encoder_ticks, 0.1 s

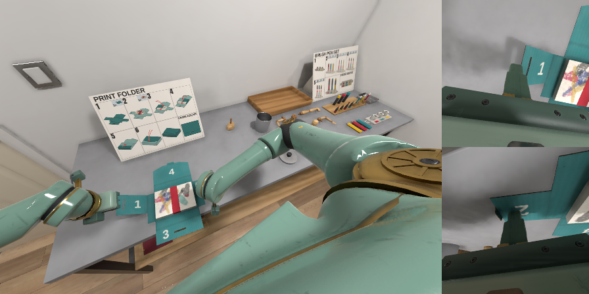R joints 62 35 -101 119 60 -115 142, 393 -169 17, 46 -24 -85, 23 96 -14, 0. L joints 84 43 -104 113 -149 79 -136, 465 174 76, 31 -3 -95, -23 -97 -4, 0. Torso joints 348. Base. Camera 126 -41 581, 55 -35 -76, -54 -84 0
2749,2452,898,3405,2733,735,3667,0,3001,2541,861,3336,353,2950,500,0,348,0,0,2048

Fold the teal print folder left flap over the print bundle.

2747,2451,896,3396,2724,750,3658,0,2997,2541,894,3354,393,2933,511,0,347,0,0,2048
